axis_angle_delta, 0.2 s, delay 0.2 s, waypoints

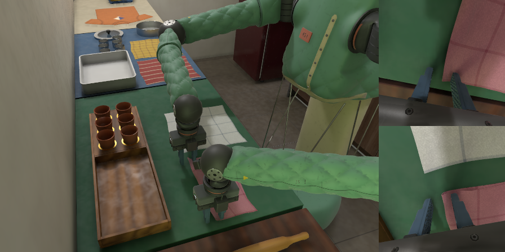R 764 127 16, 0 0 -100, -99 14 0, 32. L 798 361 16, 0 0 -100, -99 15 0, 32. Base. Camera 1078 771 709, -35 -71 -61, -90 44 0

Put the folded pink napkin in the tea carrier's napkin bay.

right position: -0.4 0.0 -0.2; rotation: 0.74 -0.49 0.46 0.3; gripper: 0.0
left position: -0.4 0.2 -0.4; rotation: 0.01 0.68 0.74 0.6; gripper: 0.0
base: 0.0 0.0 0.0
